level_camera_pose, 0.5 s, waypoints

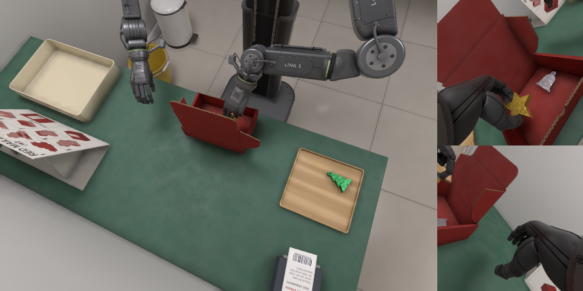R -299 726 467, 2 94 -34, 6 -34 -94, 52, tips 13 7 105, 18 72 105, 3 72 105, -10 72 102, -23 74 92. L -22 754 400, 1 100 0, 61 0 79, 28, tips 13 -15 104, 19 -58 105, 5 -53 105, -8 -34 48, -18 -34 44. Base. Camera 869, -9 93 35, 100 9 0
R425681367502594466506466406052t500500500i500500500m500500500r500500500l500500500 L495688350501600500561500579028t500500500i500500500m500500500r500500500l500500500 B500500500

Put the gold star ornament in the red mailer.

R425681367502594466506466406053i500501500l500501500 L485707354501600500564500577014t501486497i500505499m499509496
